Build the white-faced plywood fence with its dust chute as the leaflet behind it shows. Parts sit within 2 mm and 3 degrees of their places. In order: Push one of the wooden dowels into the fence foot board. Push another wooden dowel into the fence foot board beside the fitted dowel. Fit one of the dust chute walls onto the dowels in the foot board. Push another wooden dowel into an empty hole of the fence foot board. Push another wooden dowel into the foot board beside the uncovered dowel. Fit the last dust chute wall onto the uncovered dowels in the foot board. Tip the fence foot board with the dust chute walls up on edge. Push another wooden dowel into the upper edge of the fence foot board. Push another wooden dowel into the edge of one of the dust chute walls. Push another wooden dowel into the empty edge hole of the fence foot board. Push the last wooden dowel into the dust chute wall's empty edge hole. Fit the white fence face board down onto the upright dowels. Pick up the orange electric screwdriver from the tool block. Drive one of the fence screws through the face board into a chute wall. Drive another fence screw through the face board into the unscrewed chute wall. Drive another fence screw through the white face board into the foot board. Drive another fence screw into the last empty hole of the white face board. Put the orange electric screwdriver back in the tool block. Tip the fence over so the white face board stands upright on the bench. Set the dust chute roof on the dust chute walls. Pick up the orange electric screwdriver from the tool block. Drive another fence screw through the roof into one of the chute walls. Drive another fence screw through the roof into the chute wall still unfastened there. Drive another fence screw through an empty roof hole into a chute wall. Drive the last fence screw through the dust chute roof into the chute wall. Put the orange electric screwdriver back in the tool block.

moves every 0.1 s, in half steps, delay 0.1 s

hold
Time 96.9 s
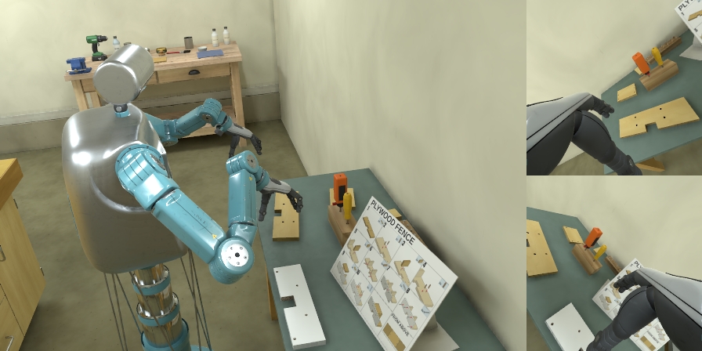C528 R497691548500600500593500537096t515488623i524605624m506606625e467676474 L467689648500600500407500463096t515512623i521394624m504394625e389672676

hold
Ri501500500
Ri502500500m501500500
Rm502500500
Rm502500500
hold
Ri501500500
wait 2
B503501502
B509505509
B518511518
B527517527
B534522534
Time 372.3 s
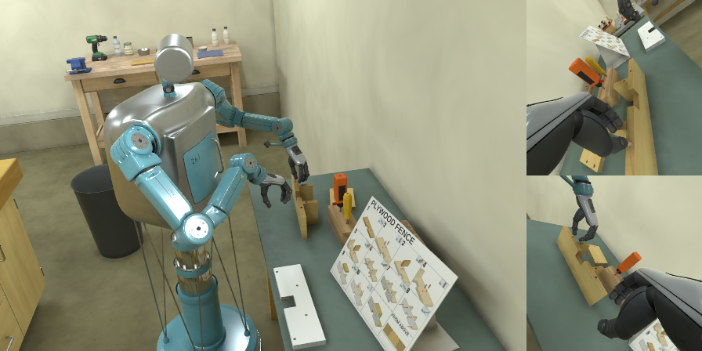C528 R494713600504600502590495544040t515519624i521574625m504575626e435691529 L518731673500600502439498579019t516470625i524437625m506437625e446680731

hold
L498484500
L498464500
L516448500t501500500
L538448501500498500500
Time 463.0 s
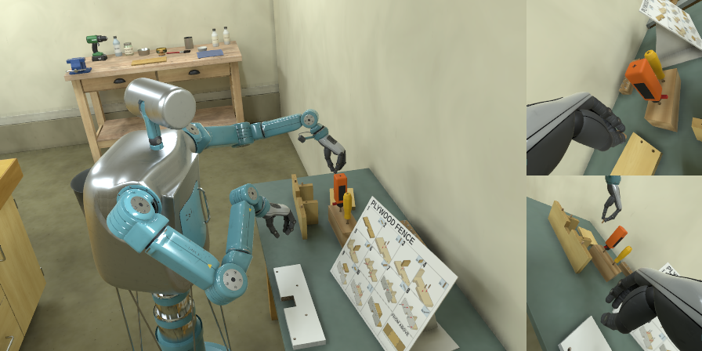C528 R497722566509600503589491546018t515530624i524563626m506563625e459705487 L553715657500600500411500546000t515461625i524447626m507449625e463680675

L452510466500504500500
L431514453500504500500
L421518443500506500500
L415520438500508500500
L417520439499506501500
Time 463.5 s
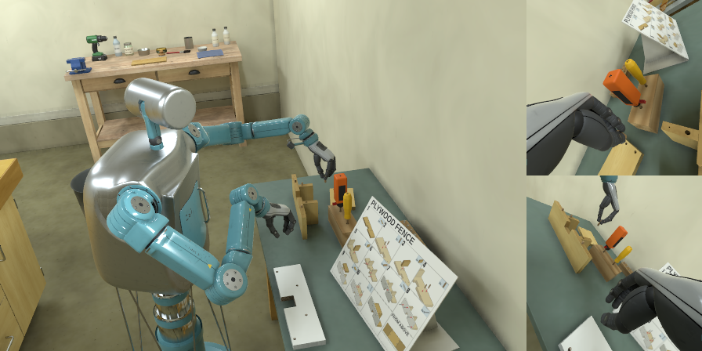C528 R497722566509600503589491546018t515530624i524563626m506563625e459705487 L540718648500600500413500549000t515461625i524447626m507449625e453680682

L424520446499506501500
L436522453499506501500
L462526470
L486530489
L499524499
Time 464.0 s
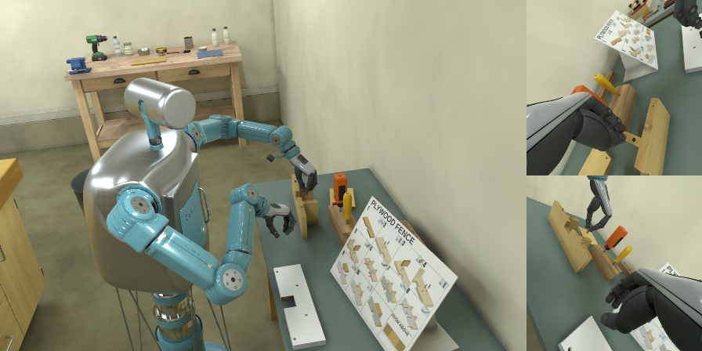C528 R497722566509600503589491546018t515530624i524563626m506563625e459705487 L523724635500600500415500553000t515461625i524447626m507449625e443675688

L500516500
hold
L500502500
hold
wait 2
L500508503496500501500
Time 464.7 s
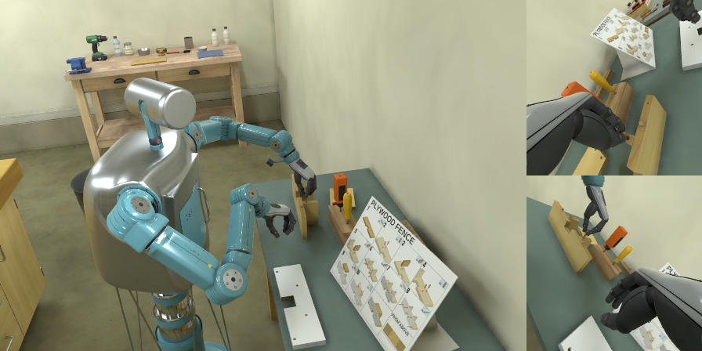C528 R497722566509600503589491546018t515530624i524563626m506563625e459705487 L522728635500600500415500553000t515461625i524447626m507449625e442676688

L501514504493500501500
L501514504494500503500
L501510501
L501508499
hold
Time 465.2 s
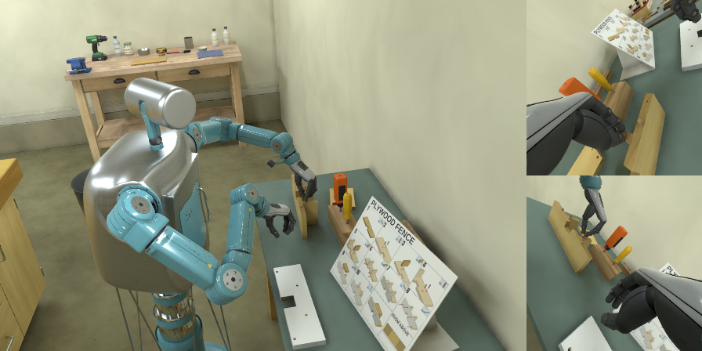C528 R497722566509600503589491546018t515530624i524563626m506563625e459705487 L522730635498600496415500553000t515461625i524447626m507449625e442677688

hold
hold
hold
hold
hold
Lt500498499i500501499m500500499
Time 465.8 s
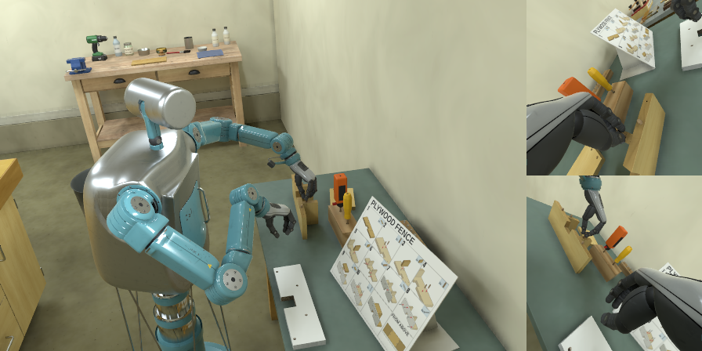C528 R497722566509600503589491546018t515530624i524563626m506563625e459705487 L523731635498600496415500553000t515461625i524448626m506449625e442677687

Lt500502499i500497499m500495500
Lt500507500i500491500m500489501
L500502500t500508500i500490500m500488501
Li500492500m500491500
Lm500496500
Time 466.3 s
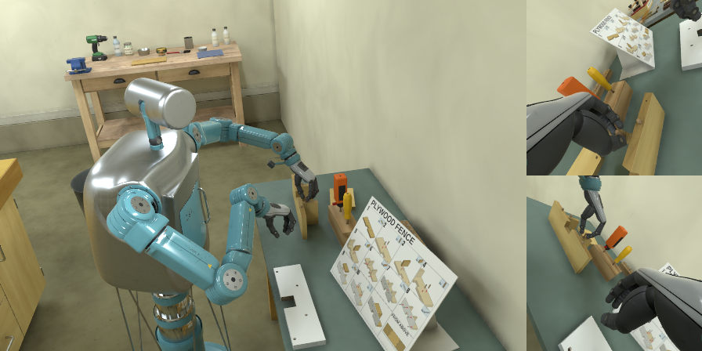C528 R497722566509600503589491546018t515530624i524563626m506563625e459705487 L523731635498600496415500553014t515468624i524439625m506439625e442677687

Lm500499500
hold
L500494500
L501486499
L503480497
L503478497
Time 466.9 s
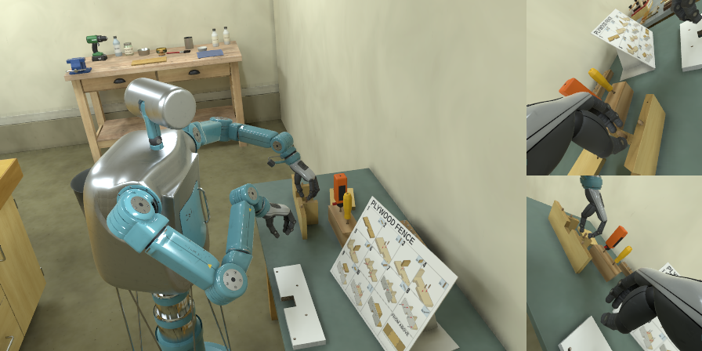C528 R497722566509600503589491546018t515530624i524563626m506563625e459705487 L523729635498600496415500553018t515469624i524437625m506437625e442677687

L506482497
L513488493
L517494489
L516500490
L511508494
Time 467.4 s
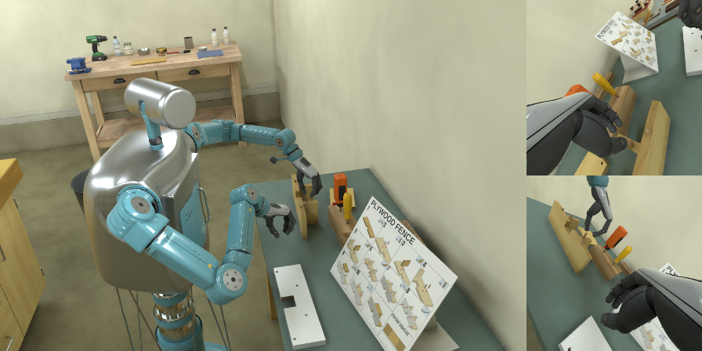C528 R497723566509600503589491546018t515530624i524563626m506563625e459705487 L525726633498600496416500554018t515469624i524437625m506437625e445678686

L506516497
L501520499
L500524500
L499530501
L497534503
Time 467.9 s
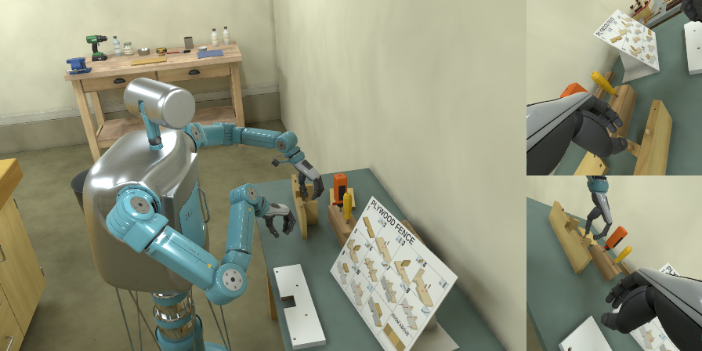C528 R497722566509600503589491546018t515530624i524563626m506563625e459705487 L527729632499600496415501553019t515470624i524437625m506437625e446681685

L496538501
L496544501
L496544501
L496542501t500501501
hold
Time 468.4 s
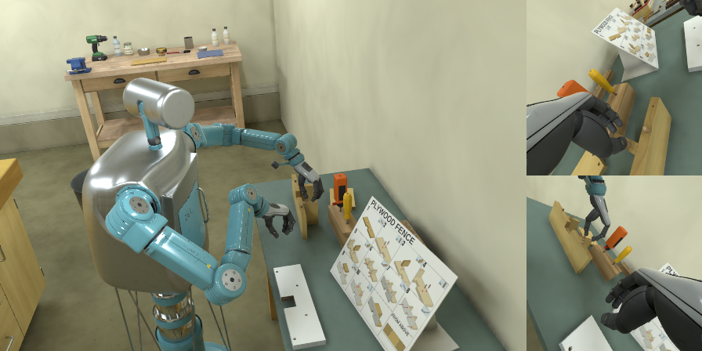C528 R497722566509600503589491546018t515530624i524563626m506563625e459705487 L526731633499600497415501553017t515468623i524437625m506437625e446682684

L497538500
Lt499502502
L497538500t499503502
L496544501
L496550501
L496550501
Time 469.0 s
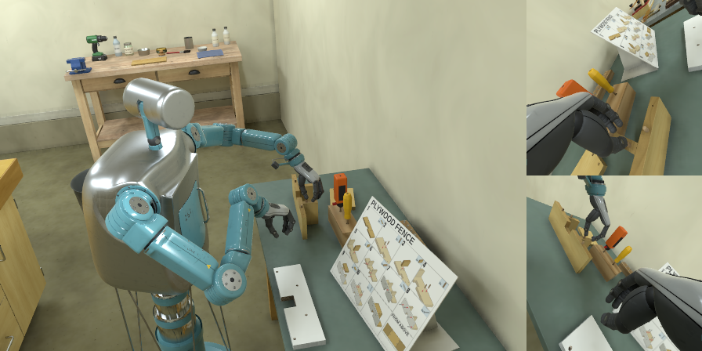C528 R497722566509600503589491546018t515530624i524563626m506563625e459705487 L526731633499600497415501553017t515468624i524437625m506437625e446682684

Lt499504501
L506504503
hold
hold
Lt500499500
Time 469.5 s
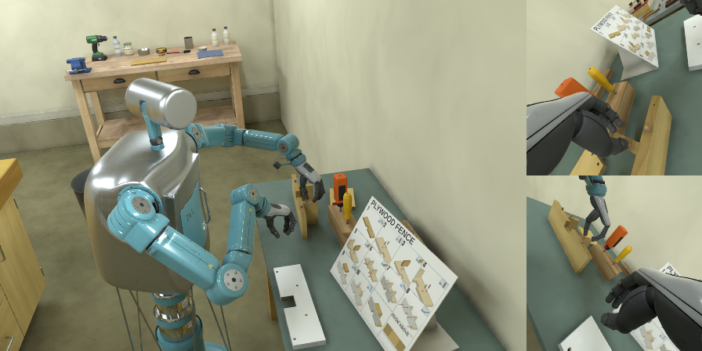C528 R498723566509600503589491546018t515530624i524563626m506563625e459705487 L528732633497600497416499553020t515472625i524437625m506437625e446682684

L497502500500500497500
hold
hold
Lt501499499
hold
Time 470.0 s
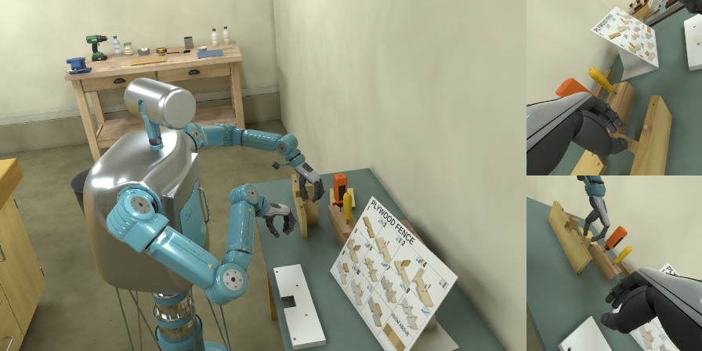C528 R497722566509600503589491546018t515530624i524563626m506563625e459705487 L527732633499600497415501553019t514470625i524437625m506437625e446682684

hold
L499484496
L497468494t501499500
L497458497
L497462500
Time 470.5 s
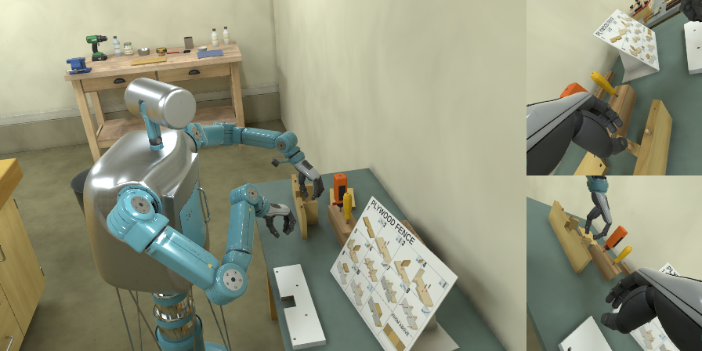C528 R497722566509600503589491546018t515530624i524563626m506563625e459705487 L527727632499600497415501553018t515470624i524437625m506437625e446681685

L500474500
hold
Lt500501500
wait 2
Rt500499500i500502500
Rt500490502i500513502m500507502
Rt500475502i499528502m500521503
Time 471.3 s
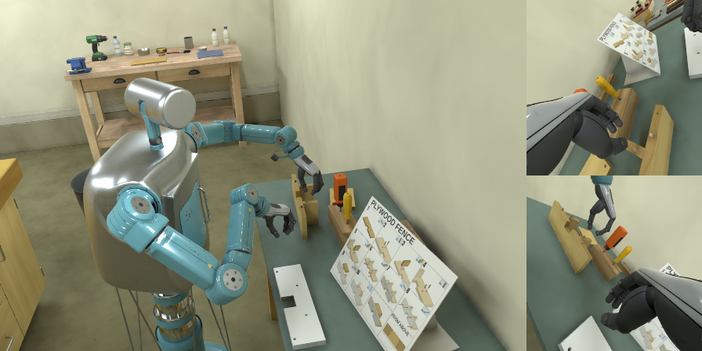C528 R497722566509600503589491546019t515530624i524563626m506563625e459705487 L526723632499600497416501553019t515470624i524437625m506437625e446679685

Rt500465500i498536499m498530502
Rt500468497i497529496m498533499
Rt500480496i498516496m498524497
hold
hold
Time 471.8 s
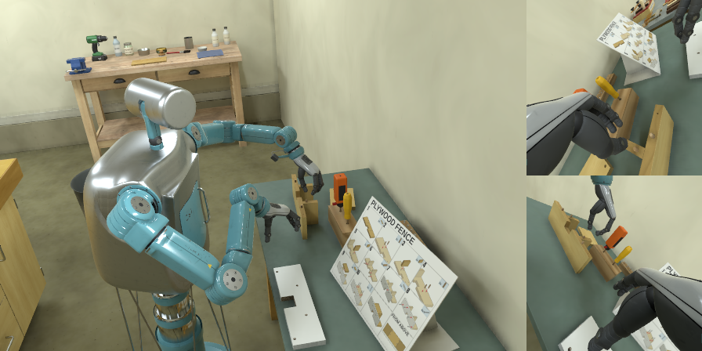C528 R497722566509600503589491546096t515491624i521603625m505601627e459705487 L526723632499600497415501553019t515470624i524437625m506437625e446679685

hold
hold
hold
R507516476499506501500t500508502i500497501m500497500
R517530449500512503500t500510502i500492501m500491500
R524544428500516506500t500509501i500489500m500488500
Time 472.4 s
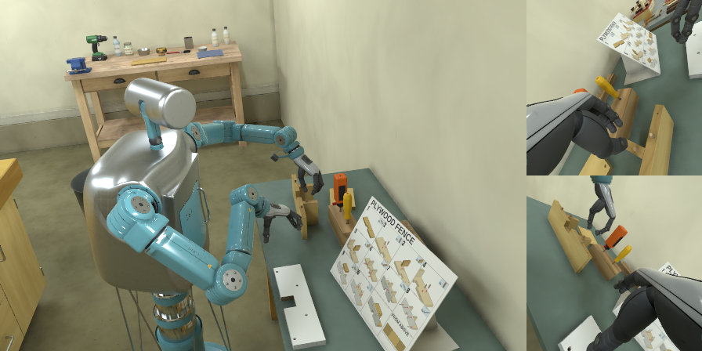C528 R498724565508600502589492544096t515489623i521603625m504606625e458705486 L526723632499600497415501553019t515470624i524437625m506437625e446679685

R530550417500518506500t500505500m500489500
R531554410500520506500t500503500i500496498m500495500
R530554408499522504500t500503500i500501499m500497500
R530556408497522506500t500503500i500499500e468500448
R531554412499520504500t500503500m500498500e472496452
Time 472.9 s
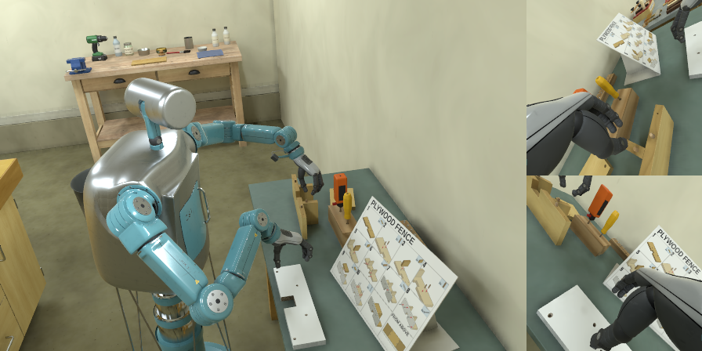C528 R505737543504600501596496529078t515500625i521592625m504593625e449708471 L526723632499600497416501553019t515470624i524437625m506437625e446679685

R526542429499516504500t500501500m500499500
R516530451500512503500i500501500
R509518469500508503500i500501500m500501500
R506512480
R504506490500502500500
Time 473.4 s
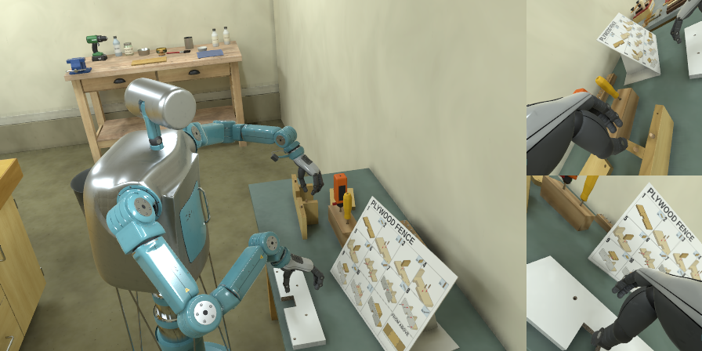C528 R510747526500600500599500515075t515502625i521592625m504591625e444708463 L526723632499600497415501553019t515470624i524437625m506437625e446679685

hold
hold
hold
hold
R500518500
R500538500499502501500
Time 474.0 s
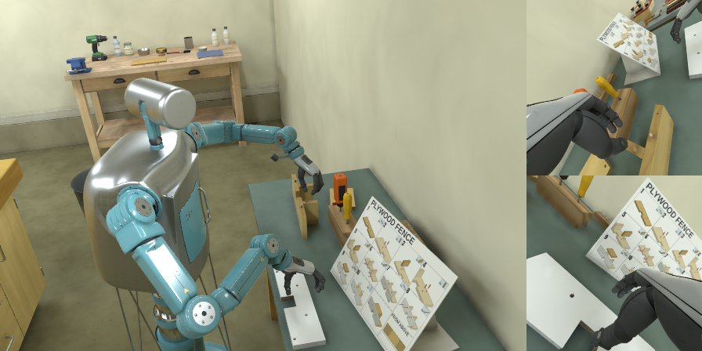C528 R511748525500600500599500515075t515502625i521592625m504592625e443708462 L526723632499600497415501553019t515470624i524437625m506437625e446679685

R500544500
R500538500
R500530500
R499524501
hold
